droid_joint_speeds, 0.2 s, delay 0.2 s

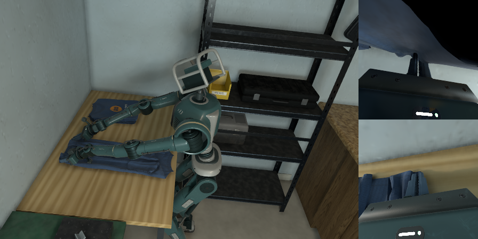R joints 71 -2 -115 18 51 -16 -117, 774 -104 819, 83 8 -55, 10 -100 1, 5. L joints 68 0 -98 22 34 -19 -116, 772 103 819, 84 -8 -54, 10 100 0, 6. Torso joints 390. Base. Camera 136 1362 2025, -1 -83 -55, -99 -5 9

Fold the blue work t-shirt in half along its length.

[0.07, 0.09, -0.06, 0.22, -0.25, -0.07, 0.33, 1.00, 0.02, 0.08, 0.00, 0.16, -0.11, -0.07, 0.12, 0.94, 0.000, 0.000, 0.000, 0.00]
